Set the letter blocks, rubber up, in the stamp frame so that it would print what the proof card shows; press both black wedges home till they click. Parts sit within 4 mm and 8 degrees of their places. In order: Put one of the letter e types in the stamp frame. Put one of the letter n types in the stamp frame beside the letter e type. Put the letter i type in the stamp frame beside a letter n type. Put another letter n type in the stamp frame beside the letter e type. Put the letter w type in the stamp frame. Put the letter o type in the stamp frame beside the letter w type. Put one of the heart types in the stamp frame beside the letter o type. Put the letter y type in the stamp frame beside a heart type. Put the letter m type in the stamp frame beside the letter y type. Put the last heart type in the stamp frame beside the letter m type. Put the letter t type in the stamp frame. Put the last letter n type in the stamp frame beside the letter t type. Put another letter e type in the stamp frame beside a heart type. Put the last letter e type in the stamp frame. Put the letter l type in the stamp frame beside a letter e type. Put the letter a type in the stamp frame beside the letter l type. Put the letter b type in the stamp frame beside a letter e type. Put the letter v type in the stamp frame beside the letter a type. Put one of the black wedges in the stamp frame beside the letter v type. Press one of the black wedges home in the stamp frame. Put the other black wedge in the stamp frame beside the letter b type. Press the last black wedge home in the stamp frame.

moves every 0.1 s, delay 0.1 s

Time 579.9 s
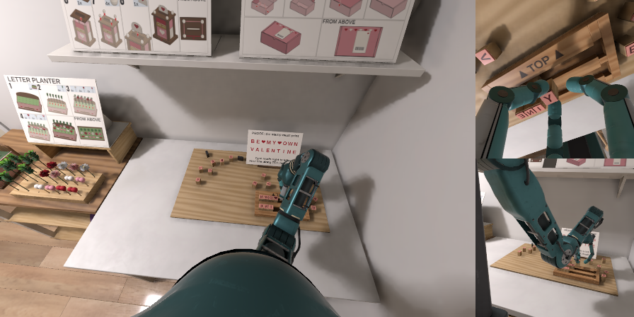C550 R550666341498598482541485410025t500482653i522513652m483510653e527636284

R500507500e501513502
hold
hold
hold
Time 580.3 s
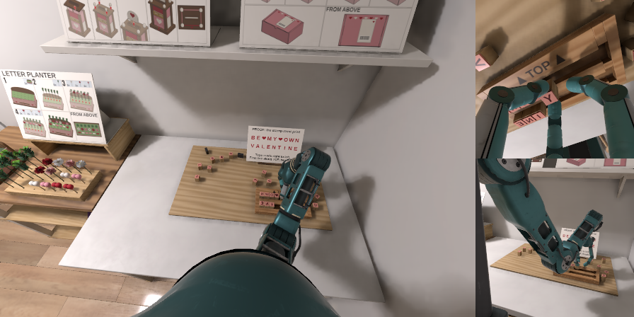C550 R550664341498598483541485410025t500482653i522513652m483510653e528635285

hold
hold
R499502500501499500500
R498503501
R498503501
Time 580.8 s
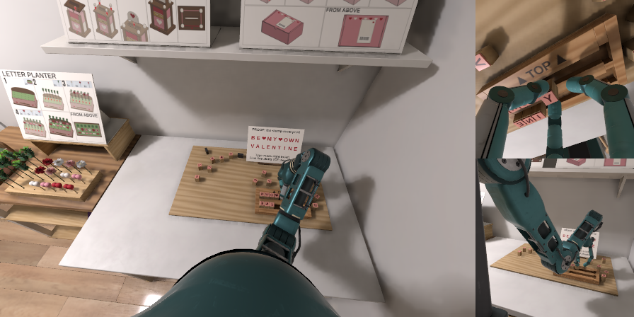C550 R550665341498599483542486410025t500482653i522513652m483510653e527636284

R499503501500499500500
R500503500501499500500
R500502500502500500500
R500503499505500500500
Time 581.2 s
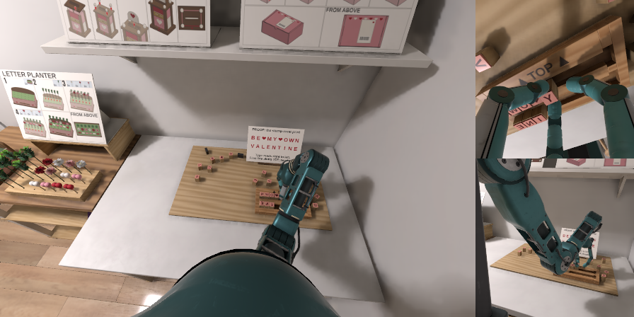C550 R550666341498599485543487411025t500482653i522513652m483510653e527636284

R499504498507500499500
R498504497507500499500
R497504497505500500500
R497503499503500500500
